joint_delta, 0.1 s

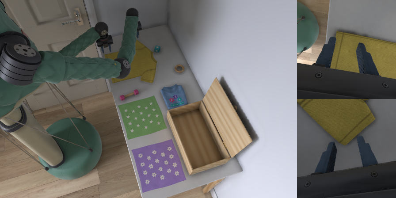R joints 48 4 -63 63 -137 87 -20, 839 118 832, 0 0 -100, -94 35 0, 40. L joints 1 -2 -10 109 -2 -110 79, 601 133 832, 0 0 -100, 94 -35 0, 40. Torso joints 890. Base. Camera 117 -1000 2155, 31 41 -86, 79 -61 -1

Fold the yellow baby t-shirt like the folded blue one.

R497498496488498488496500 L497500500488499516500500 B500500500
